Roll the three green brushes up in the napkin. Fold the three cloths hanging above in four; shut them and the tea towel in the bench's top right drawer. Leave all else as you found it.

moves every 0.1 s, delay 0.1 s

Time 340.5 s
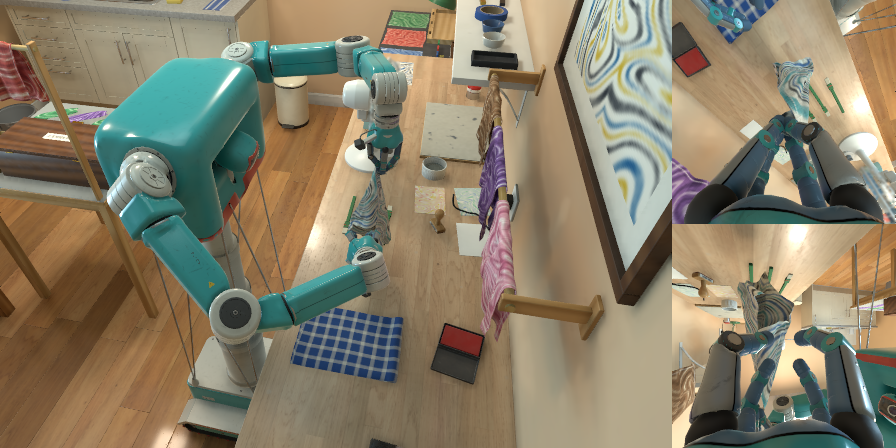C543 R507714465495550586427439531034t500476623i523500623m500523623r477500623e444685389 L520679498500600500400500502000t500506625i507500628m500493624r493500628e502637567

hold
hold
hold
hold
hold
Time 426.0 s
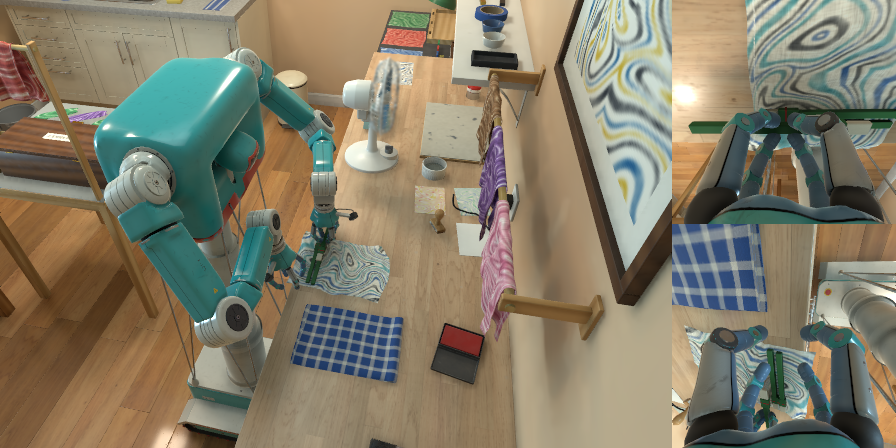C543 R459755469525597495447518583049t500469623i531500623m500531623r468500623e433707402 L480761516500600501556501417015t500514622i514500622m500485623r485500622e474709588

L489505478
L492505483
L494506487
L496507493
L498506498e494505499
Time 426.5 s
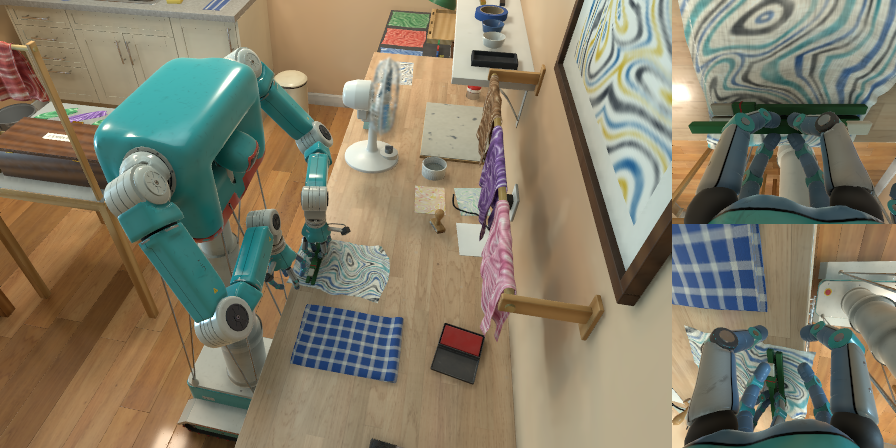C543 R459755469525597495447518583049t500469623i531500623m500531623r468500623e433707402 L475764504500600501556501417015t500514622i514500622m500485623r485500622e472711576

L499506500
L499505500
L499503500
hold
L500499501
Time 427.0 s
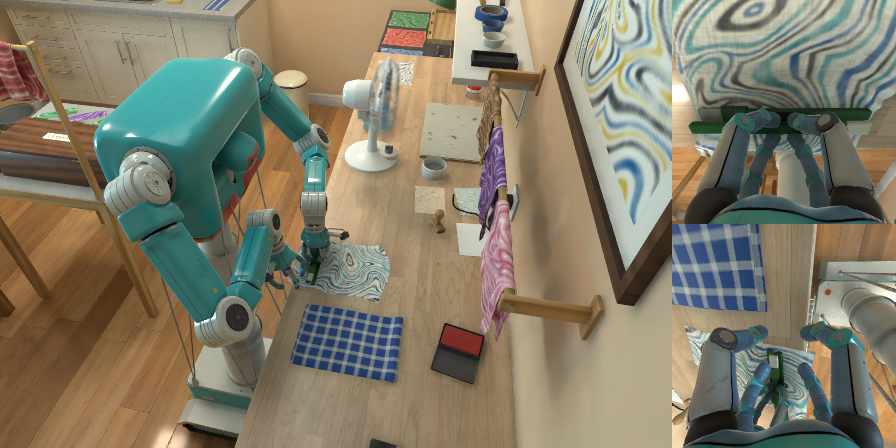C543 R459755469525597495447518583049t500469623i531500623m500531623r468500623e433707402 L475768503500600500556501417015t500514622i514500622m500485623r485500622e471713576

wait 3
Lt500496498i495500497m500506497r506500497
Lt500499500i499500500m500501500r501500500
Lt500501500i501500500m500499500r499500500
Lt500503500i502500500m500498500r497500500
Lt500504499i504500499m500497499r496500499
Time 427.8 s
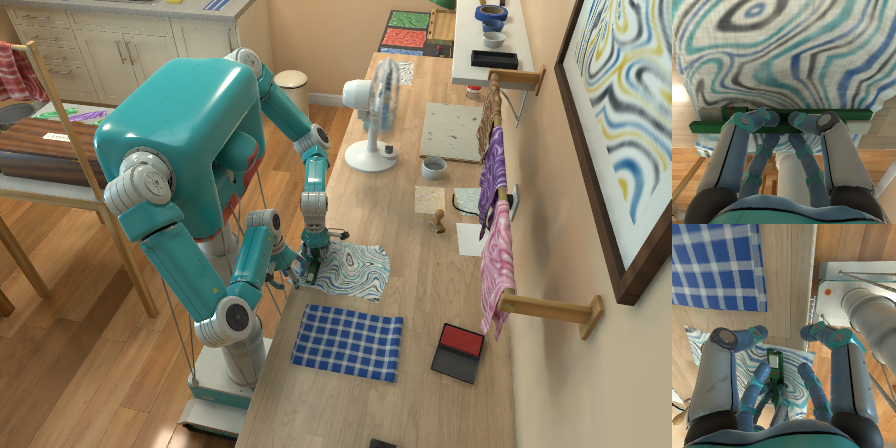C543 R459755469525597495447518583049t500469623i531500623m500531623r468500623e433707402 L475768504500600500556501417019t500516623i516500623m500484623r484500623e471713576

Lm500496500
Lt500502500i503500500m500497500
Lt500502501r498500501
Li502500501m500498500
hold
Lt500501500r499500500
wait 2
L498490502t500502500i503500500m500498500r497500500
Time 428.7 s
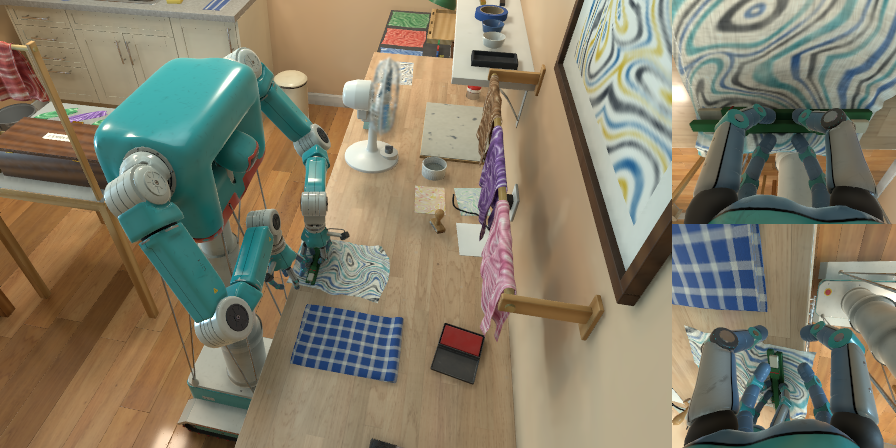C543 R459755469525597495447518583049t500469623i531500623m500531623r468500623e433707402 L475768504500600500556501417029t500521623i521500623m500479623r479500623e471713576

L497481505500500499500t500505500i505500500m500495500r495500500e509492506
L496479509499500496500t500508500i508500500m500492500r492500500e514488511
L495483514498500493500e514487516
L492486518498500491500e508491519
L491488520498501491500e507491519
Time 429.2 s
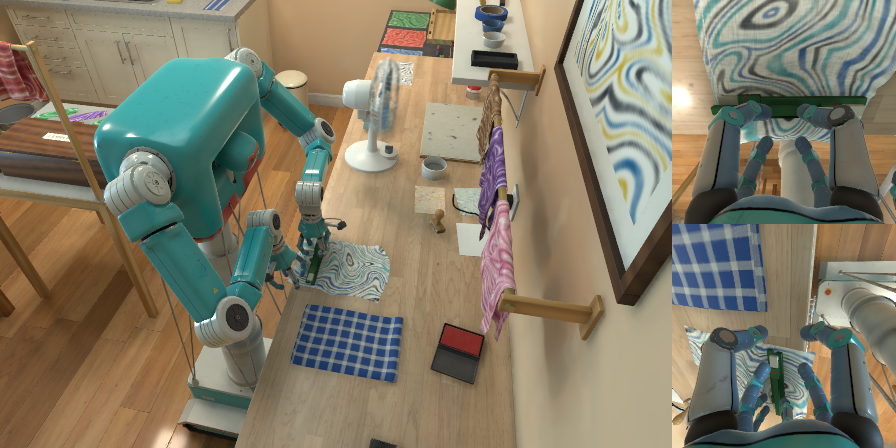C543 R459755469525597495447518583049t500469623i531500623m500531623r468500623e433707402 L473760507505600499556496417043t500529623i528500623m500472623r472500623e475708581

L490491520499501491500e508489517
L490493520499500491500t500502500i503500500m500498500r498500500e509488514
L489497519498500490500m500498500e508490512
L487501518498500488500i502500500e505493509
L485504517498500488500e504495504
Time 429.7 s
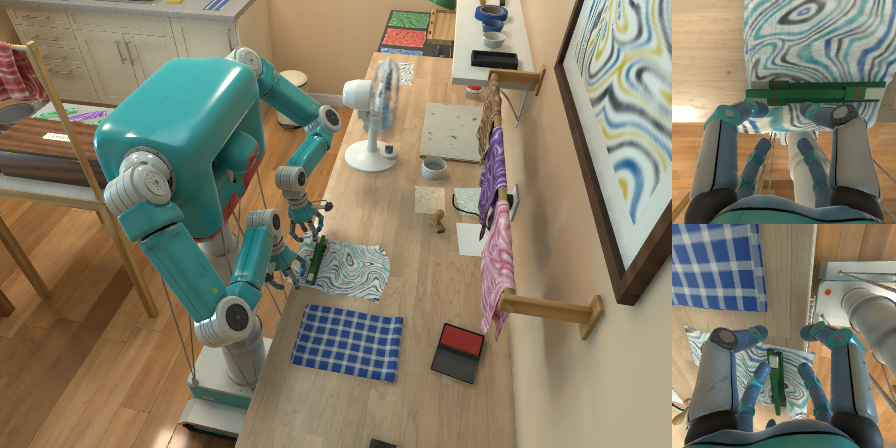C543 R459755469525597495447518583049t500469623i531500623m500531623r468500623e433707402 L469757518523597495554484417048t500531623i531500623m500469623r469500623e479703589

L483506516498500488500e509491495
L483507515498500489500e526474472
L485506514498500489500e536460447
L493504511499500492500e525469454
Le509487479
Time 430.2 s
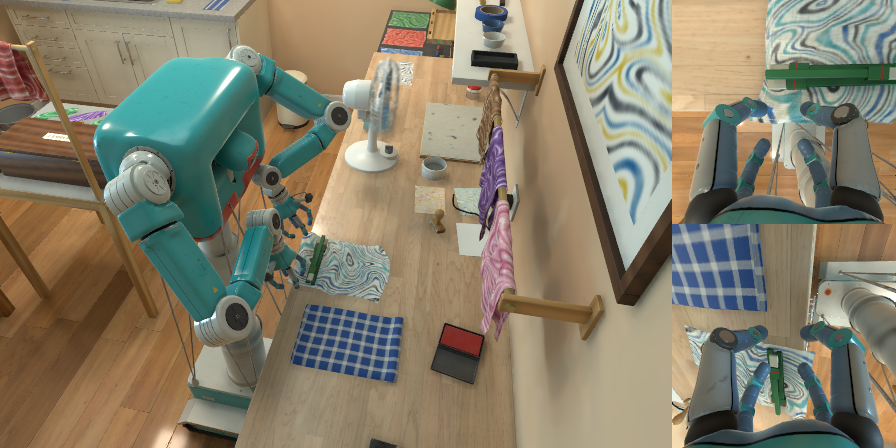C543 R459755470526597495447518583049t500469623i531500623m500531623r468500623e433707402 L461760526543590491548468418049t500532623i532500623m500469623r469500623e489692579

hold
hold
R496507513499500493500t500503500i498500500m500498500r503500500 L499505499500500498500t500498500i498500500m500502500r502500500e501497486
R492516526497500486500t500503499i497500499m500497499r504500499 L500510497499500496500t500495500i495500500m500505500r505500500e501494473
R490519533496500482500t500507498i491500498m500491498r510500497 L500512497499500495500e500495470
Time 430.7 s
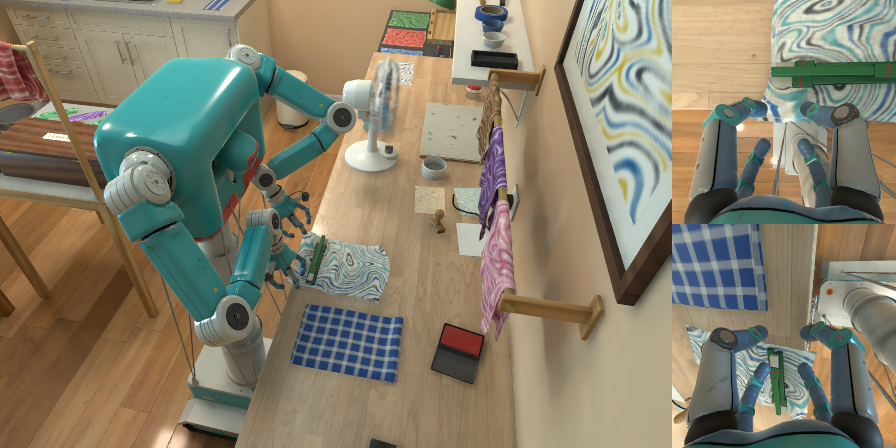C543 R459756471529595494448521583049t500469623i531500623m500531623r469500623e432708404 L461761528547588491547466418049t500531623i532500623m500469623r469500623e491689571

R490518534496500482500t500501500i499500500m500499500r502500500 L501513498499500495500t500497499i496500499m500504499r504500499e497498472
R490518533497500482500t500504499i495500499m500495499r506500499 L501513497499500495500t500494498i491500497m500509497r509500497e494501475
R491518530497500483500t500500501i501500501m500501501r498500501 L501512497499500495500t500498500i498500500m500502500r502500500e493502478
R494515520498500489500t500503499i495500499m500495499r504500499 L500510498t500496499i495500499m500505499r505500499e494503485
R497512508t500499501i501500501m500501501r497500501 L499509500500500499500t500503502i504500502m500496502r496500502e496503492
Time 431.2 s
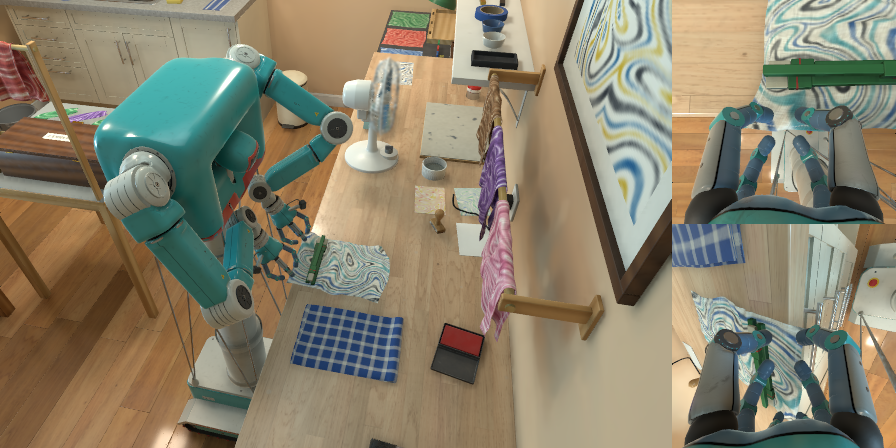C543 R455766488558581488458542581037t500475622i526500622m500526622r476500622e429718423 L462769526555583489543460419033t500524622i523500621m500477621r477500621e490688557

R500511501r498500501 L500508500t500503501e497503496
R501511500 L500507499e497503497
R503506500 L503504499e500500499
R506501500 L507501498e502497500
R509499498 L510499497e503495501
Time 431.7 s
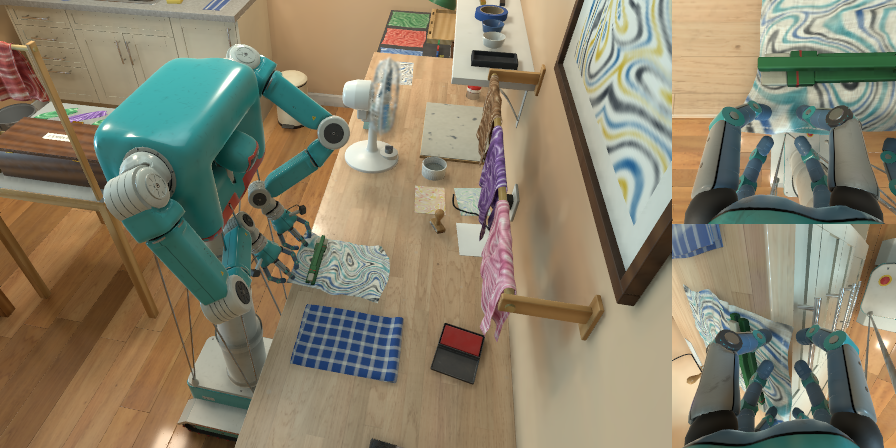C543 R455772490561579488460544580039t500474623i526500623m500526623r474500623e428720426 L462773525556582489543460419039t500527623i527500623m500474623r474500623e488689555

R509499498 L509498497e503495501
R505499499 L505498498
R501499500
hold
hold
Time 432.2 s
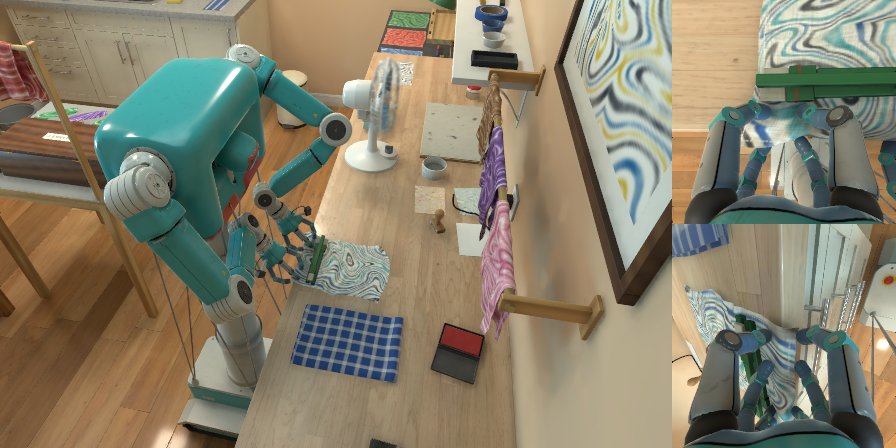C543 R458773490560579488460544580039t500474623i526500623m500526623r474500623e429719426 L466773524556582489543460419040t500527623i527500623m500474623r474500623e490687555

R499499500500500499500t500496500i504500500m500504500r496500500 L498500500499500498500t500504500i504500500m500496500r496500500
R498500501500500498500t500490500i511500500m500511500r489500500 L497501501499500497500t500508500i508500500m500492500r492500500
R497501501500500498500i510500500m500510500r490500500 L497501501500500497500e495504493
R496500501499500498500 L497500501500500497500e496501490
R497500501499500498500 L497500501499500497500e495502491
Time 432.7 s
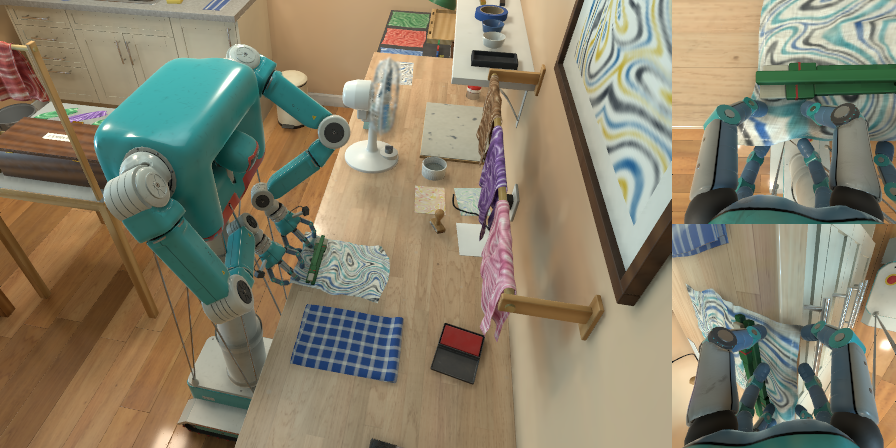C543 R458773490562577488461544580055t500466623i534500623m500534623r466500623e429719426 L465774525558580488542458419052t500533623i533500623m500468623r468500623e489688554

R498500502500500497500 L497501501499500497500e495503492
R498501502500500497500 L497501501500500497500e495504493
R498501501499500498500t500501500i499500500m500499500r501500500 L497501500500500497500t500499500i498500500m500502500r502500500e495504493
R499500500499500498500t500505499i493500499m500494499r507500499 L499500500499500497500i499500500m500501500r501500500e496503494
R501499500500500497500t500501500i499500500m500499500r501500500 L501500500499500497500e496501494
